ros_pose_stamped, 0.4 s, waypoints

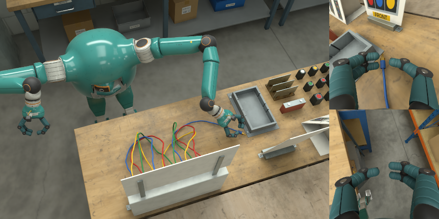R 396 -368 1099, 49 -30 -82, -27 -95 18, 18, tips 0 -18 129, 12 17 131, -12 17 130. L 606 565 946, 53 62 -58, 61 -75 -24, 19, tips 0 18 130, 12 -17 131, -12 -17 131. Base. Camera 1156 -19 2390, -47 16 -87, 31 95 0
right_pose: {position: {x: 0.3963, y: -0.3684, z: 1.0987}, orientation: {x: 0.947, y: -0.103, z: 0.275, w: 0.127}}
right_gripper: {position: 0.0183}
right_thumb: {thumb_x: 0.0000, thumb_y: -0.0182, thumb_z: 0.1294}
right_index: {index_x: 0.0115, index_y: 0.0168, index_z: 0.1307}
right_middle: {middle_x: -0.0115, middle_y: 0.0174, middle_z: 0.1305}
left_pose: {position: {x: 0.6063, y: 0.5648, z: 0.9463}, orientation: {x: -0.854, y: -0.245, z: -0.383, w: 0.251}}
left_gripper: {position: 0.0186}
left_thumb: {thumb_x: 0.0000, thumb_y: 0.0185, thumb_z: 0.1297}
left_index: {index_x: 0.0115, index_y: -0.0172, index_z: 0.1309}
left_middle: {middle_x: -0.0115, middle_y: -0.0173, middle_z: 0.1307}
base: {forward: 0.0000, left: 0.0000, turn_left: 0.000}

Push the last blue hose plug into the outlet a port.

right_pose: {position: {x: 0.3963, y: -0.3687, z: 1.0986}, orientation: {x: 0.947, y: -0.103, z: 0.275, w: 0.128}}
right_gripper: {position: 0.0188}
right_thumb: {thumb_x: 0.0000, thumb_y: -0.0183, thumb_z: 0.1296}
right_index: {index_x: 0.0115, index_y: 0.0168, index_z: 0.1303}
right_middle: {middle_x: -0.0115, middle_y: 0.0172, middle_z: 0.1303}
left_pose: {position: {x: 0.6036, y: 0.5744, z: 0.9378}, orientation: {x: -0.851, y: -0.251, z: -0.383, w: 0.256}}
left_gripper: {position: 0.0189}
left_thumb: {thumb_x: 0.0000, thumb_y: 0.0184, thumb_z: 0.1298}
left_index: {index_x: 0.0115, index_y: -0.0174, index_z: 0.1311}
left_middle: {middle_x: -0.0115, middle_y: -0.0176, middle_z: 0.1314}
